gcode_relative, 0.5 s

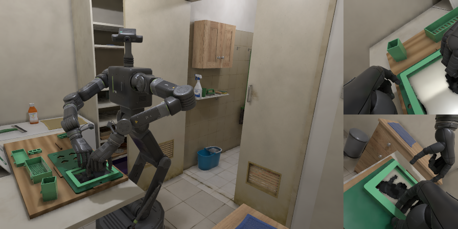R 391 251 893, 4 10 -99, -14 99 10, 16, tips 15 32 124, 21 64 126, 4 62 125, -12 55 120, -28 57 109. L 395 408 933, 0 -13 -99, -100 0 0, 54, tips 15 1 124, 15 -94 125, 6 -44 74, -10 -40 66, -21 -39 60. Base. Camera 745 1244 1426, -65 -71 -26, -74 67 3

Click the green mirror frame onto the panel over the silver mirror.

T1 G91 G1 X0.3 Y-0.3 Z7.4 A0.0 B0.0 C0.0 S31.7
T1 M100 (thumb) 0.1 -7.8 0.1
T1 M100 (index) 0.0 9.7 -0.7
T1 M100 (middle) -0.1 7.3 0.1
T1 M100 (ring) 0.0 12.4 0.8
T1 M100 (little) -0.1 11.8 0.0
T2 G91 G1 X-0.1 Y-8.9 Z-27.5 A2.4 B0.0 C0.0 S54.6
